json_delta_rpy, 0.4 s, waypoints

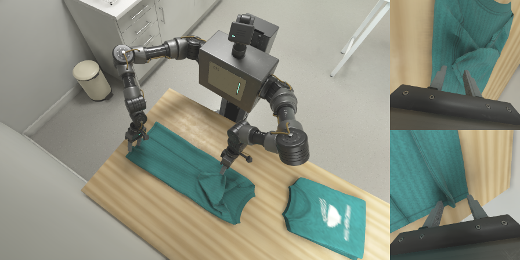R 648 -235 825, 49 4 -87, 87 3 50, 57. L 460 238 843, 41 4 -91, 91 1 41, 40. Base. Camera 812 330 1937, -36 -29 -89, -61 80 -1

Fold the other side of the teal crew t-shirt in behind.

{"right": {"position": {"x": -5.1, "y": -1.2, "z": -10.5}, "rotation": {"roll": -1.1, "pitch": 16.2, "yaw": -0.2}, "grip": 0.59}, "left": {"position": {"x": -5.4, "y": -0.3, "z": 14.0}, "rotation": {"roll": -0.6, "pitch": 6.2, "yaw": 0.6}}, "base": {"forward": -0.2, "left": 0.0, "turn_left": 0.1}}
